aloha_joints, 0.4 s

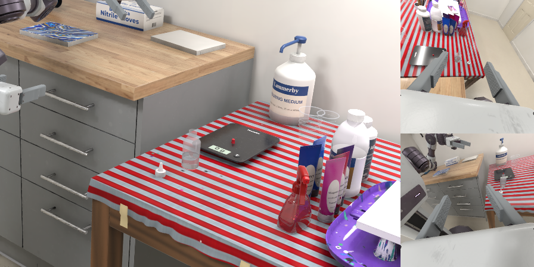R joints 58 42 -38 109 -60 42 -114, 417 -23 1045, -31 94 -16, 95 30 -4, 78. L joints 115 131 -61 132 -68 29 -81, 290 471 1092, 88 -24 -42, -24 -97 5, 80. Torso joints 621. Camera 1394 -843 1507, -51 77 -40, 81 58 9
[2.014, 2.286, -1.072, 2.312, -1.187, 0.512, -1.420, 0.77, 1.012, 0.725, -0.662, 1.910, -1.047, 0.736, -1.991, 0.75, 0.621]

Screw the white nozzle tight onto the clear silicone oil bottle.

[1.876, 2.140, -1.104, 2.391, -1.195, 0.358, -0.749, 0.38, 0.939, 0.598, -0.714, 2.124, -0.957, 0.182, -1.801, 0.67, 0.621]
